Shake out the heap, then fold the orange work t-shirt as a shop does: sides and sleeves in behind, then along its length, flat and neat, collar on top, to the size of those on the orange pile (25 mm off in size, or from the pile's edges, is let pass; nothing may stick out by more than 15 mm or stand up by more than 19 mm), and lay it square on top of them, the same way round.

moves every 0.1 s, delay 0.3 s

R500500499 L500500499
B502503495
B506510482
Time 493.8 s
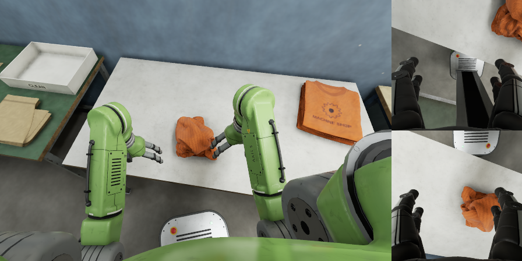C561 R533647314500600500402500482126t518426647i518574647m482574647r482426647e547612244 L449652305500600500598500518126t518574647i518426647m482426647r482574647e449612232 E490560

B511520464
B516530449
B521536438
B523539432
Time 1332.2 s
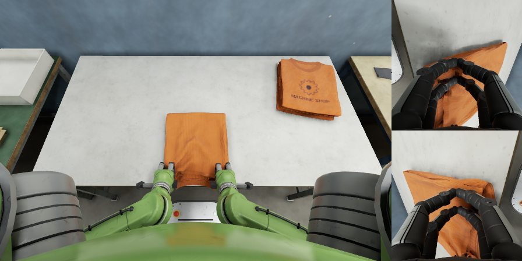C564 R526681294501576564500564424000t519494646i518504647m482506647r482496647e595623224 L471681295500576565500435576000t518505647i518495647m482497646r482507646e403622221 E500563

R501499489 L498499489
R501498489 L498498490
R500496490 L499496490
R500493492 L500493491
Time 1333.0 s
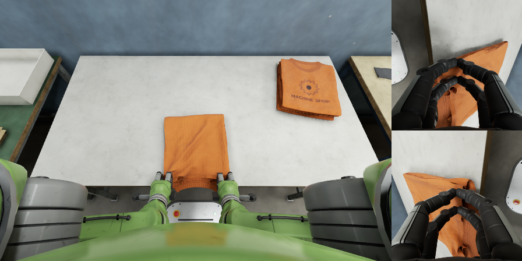C564 R527680285500576565500565424000t519494646i518504647m482506647r482496647e602621242 L470679285500576565500435576000t518505647i518495647m482497646r482507646e394618240 E500563

R499488499500500500500t500512493i500481489m500481489r500519489 L502488498t500490495i500515492m500513493r500486493
Rt500505497i500491495m500491495r500509495 Lt500497498i500505497m500504498r500496498e499507501
Rt500501499i500496498m500496498r500504498 L500499500t500498498m500503498r500497498
Rm500496498r500503498 Li500505498
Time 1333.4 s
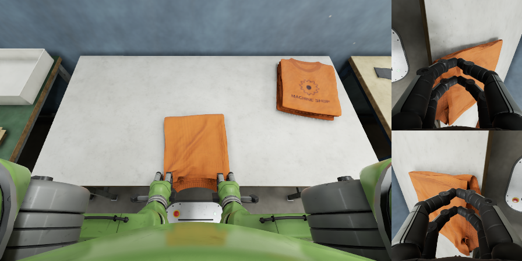C564 R526673284500577564500564423000t519494646i518504647m482506647r482496647e602620245 L471673284500577564500436577000t518505647i518495647m482497646r482507646e394617244 E500563

Ri500496498 L500500500500500500500i500505498
hold
Ri500496498m500496498
R499498501e500494496 L500499501499500500500t500497499i500504498e500494495
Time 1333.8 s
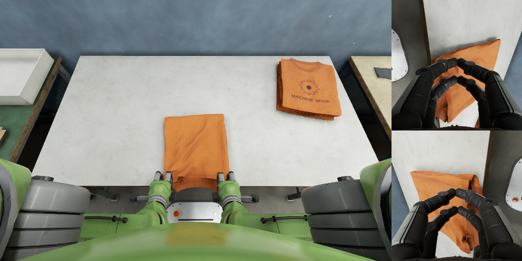C564 R526672284500577564500564423000t519492646i518505647m482507646r482495647e602620245 L471672284500577564500436577000t518507646i518494647m482495646r482508646e394618244 E500563

R496493506497500500500t500500499i500499499m500498499r500501499e495497474 L501494506497500500500t500499499i500501498m500501499r500498499e503496470
R493488511493500500500t500497500i500504500m500502500r500496500 L503488512494500500500t500503500i500496500m500496500r500502500e511503446
R491485514492500500500t500493500i500510500m500508500r500491500 L503484515492500500500t500508500i500491500m500490500r500507500e523509438
R491483515493500500500t500496500i500507500m500506500r500493500e469512459 L503482515493500500500t500506501i500493501m500493501r500505501e533509447
R492484517493500500500t500494500i500508500m500507500r500492500e464513470 L503484517493500500500t500506501i500492501m500492501r500506501e540510461
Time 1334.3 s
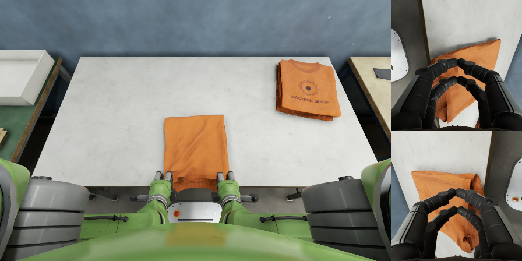C564 R525672284501578563500563422000t519492646i518505646m482507646r482494647e602620241 L471673285500578563500437578000t518507646i518494646m482495646r482508646e395619239 E500563

R494487519492500500500m500505500e461514479 L503487519492500500500t500504500i500495500m500495500r500504500e544513474
R495489521492500500500t500495500i500506500m500505500r500494500 L502489521492500500500t500505500i500495500m500494500r500505500
R497491522492500500500m500504500 L501491522492500500500t500502500i500498500m500497500r500503500
R499493522493500500500t500496500i500505500m500505500r500495500 L500493522493500500500t500504500i500495500m500495500r500505500
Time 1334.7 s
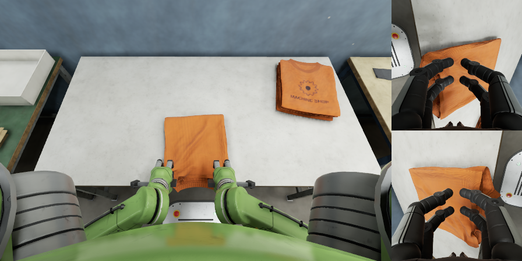C563 R522666291501584554500554416012t519486646i518514646m482514646r482486646e589625224 L472666292500584554500446584012t518514647i518486647m482487647r482514647e408622218 E500563

R500494522493500500500t500496500 L500494522493500500500i500497500m500497500
R500495522493500500500t500495500i500505500m500505500r500495500 L500495522493500500500t500506500i500494500m500494500r500506500
R500494522492500500500r500497500 L500494523492500500500t500502500i500498500m500498500r500502500
R500494522492500500500t500495500i500505500m500505500r500495500 L500494523492500500500t500505500i500494500m500494500r500505500
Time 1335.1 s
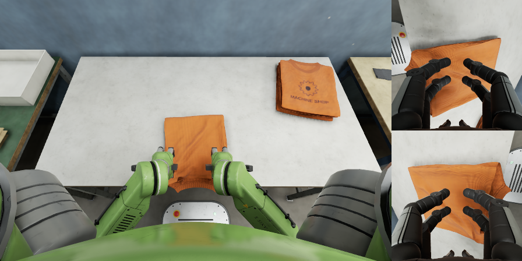C564 R520663299500590544500544410023t519481646i518520646m482520646r482480646e572629221 L473663299500590544500456590022t518519647i518481647m482481647r482519646e426628215 E500563

R500495523493500500500t500497500 L500495522492500500500t500502500i500497500m500497500r500503500
R500495522493500500500t500495500i500505500m500505500r500495500 L500495522493500500500t500506500i500494500m500494500r500507500
R500495520493500500500r500496500 L500495520493500501500r500505500
R500496513i500503500 L500496513
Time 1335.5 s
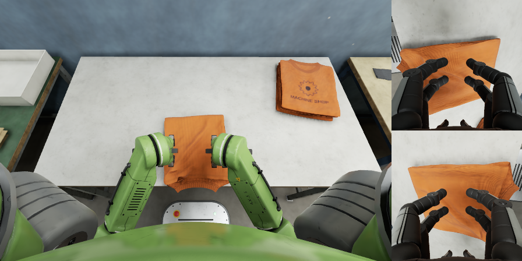C564 R520661308500594533500533406034t519475646i518525646m482525646r482475647e559631228 L473661309500594533500467594032t518524647i518476647m482476647r482523646e440631225 E500563

R500498505499500500500
R500499499 L500499499m500499500
R500499498500500500500
hold
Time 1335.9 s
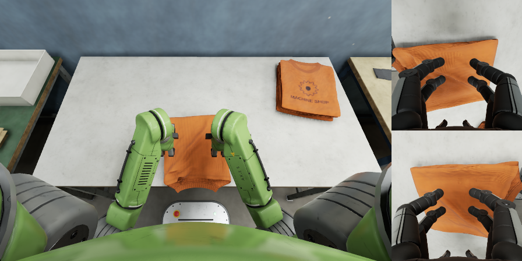C564 R520659316500597524500524403043t519470646i518529646m482529646r482470647e552630238 L473659316500597524500476597043t518530647i518471647m482471647r482530647e447630236 E500563

hold
R500502513498500500500 L500502512497500500500
R500505526495500500500 L500505523494500500500
R500506533493500500500 L500506529493500500500
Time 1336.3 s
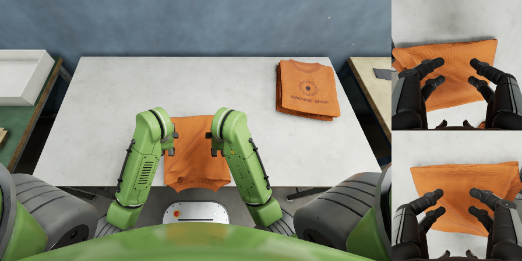C564 R520659316500597524500524403044t519470646i518530646m482530646r482470647e551630238 L473659316499597525500475597043t518530647i518470647m482470647r482530647e447630236 E500563

R500505533493500500500 L500506530494500499500
R500505532494500500500 L500505529494500499500
R500505531494500500500 L499504527494500500500
R501505529494500500500 L499505526494500500500
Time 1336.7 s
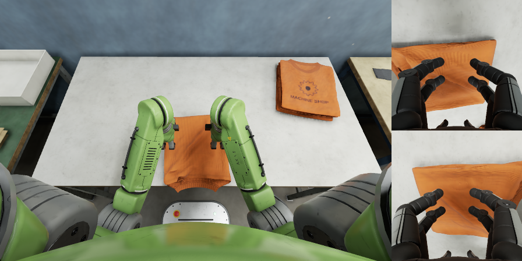C564 R520661325500598518500518402044t519470646i518530646m482530646r482470647e547629248 L473661324499598518500482598043t518530647i518470647m482470647r482530647e451629246 E500563

R501506528494500500500 L500506526494500500500
R500508527494500500500 L500508525493500500500
R500509526493500500500 L500509525493500500500
R500510525492500500500 L500510524492500500500
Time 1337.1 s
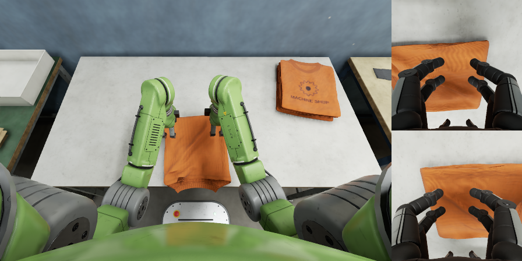C564 R520663337500600508500508400044t519470646i518530646m482530646r482470647e542626263 L473663335500600508500492600044t518530647i518470647m482470647r482530647e454626260 E500563

R500510524492500500500 L500510523492500500500
R500511523492500500500 L500510522492500500500
R500510520493500500500 L500510521493500500500
R500505512496500500500 L500506513496500500500
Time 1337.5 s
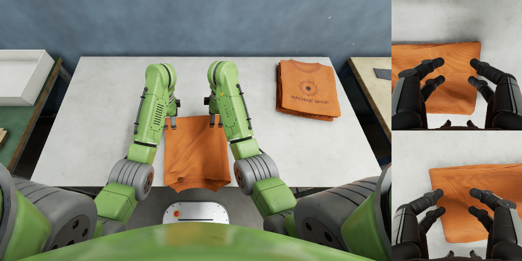C564 R520667348500600496500496400044t519470646i518530646m482530646r482470647e539622278 L473667346500600497500503600044t518530647i518470647m482470647r482530647e457622274 E500563

R500501504
hold
hold
hold
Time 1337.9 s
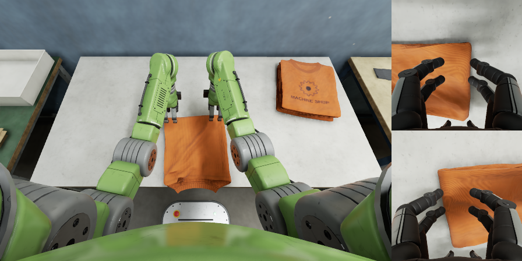C564 R520672356501599486500486401044t519470646i518530646m482530646r482470647e538617289 L473671353500599486500514599044t518530647i518470647m482470647r482530647e458618286 E500563

hold
R498501501501500500500t500504500i500495500m500495500r500505500 L499502501501500500500t500495500i500506500m500505500r500495500
R496503501502500500500 L497503501502500500500
R494504500503500500500t500504500r500505500 L497503500503500500500t500495500i500506500m500505500r500495500
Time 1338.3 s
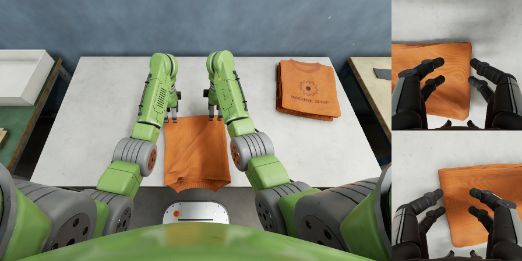C564 R520671357500599486500486401044t519470646i518530646m482530646r482470647e538617290 L473671354500599486500514599044t518530647i518470647m482470647r482530647e458619287 E500563

R494503500503500501500t500504500i500495500m500496500r500505500 L497503499503500500500t500495500i500506500m500505500r500495500
R495503500503500500500t500504500m500496500r500505500 L497504499503500500500t500495500i500506500m500505500r500495500
R495503501503500500500t500504500i500496500m500496500r500505500 L497504500503500500500t500495500i500506500m500505500r500495500
R494505501503500500500t500504500i500496500m500496500r500505500 L498504500503500500500t500495500i500506500m500505500r500495500
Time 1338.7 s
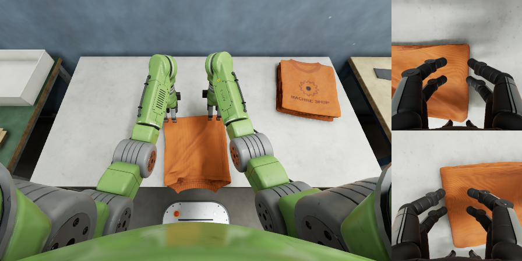C564 R519673357500599488500488401035t519474646i518526646m482525646r482475647e537618289 L472673354500599489500511599033t518525647i518476647m482475647r482525646e458620285 E500563

R494505501503500500500t500504500i500496500m500496500r500505500 L498504500503500500500t500495500i500506500m500505500r500495500
R495503501503500500500t500504500i500496500m500496500r500505500 L497504500503500500500t500495500i500506500m500505500r500495500
R495503500503500500500t500504500i500496500m500496500r500505500 L497503500503500500500t500495500i500506500m500505500r500495500
R495504500503500500500t500504500i500496500m500496500r500505500 L497504500503500500500t500495500i500506500m500505500r500495500
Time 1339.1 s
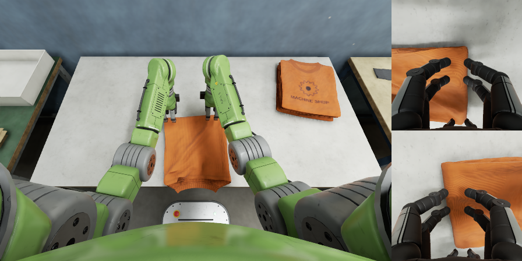C564 R517675358500600492500492400026t519479646i518521646m482521646r482480647e536620288 L471674354500600493500507600020t518518647i518483647m482480647r482520647e457622283 E500563

R495504500503500500500t500504500i500496500m500496500r500505500 L497504500503500500500t500495500i500506499m500505500r500495500
R495504501503500501500t500504500i500495500m500496500r500505500 L497504499503500500500t500495500i500506499m500505500r500495500
R495504501503500500500t500504500i500495500m500496500r500505500 L497504500t500495500m500505500r500495500
R497506500502500500500t500504500i500495500m500496500r500505500 L498507500501500500500t500495500m500506500r500495500
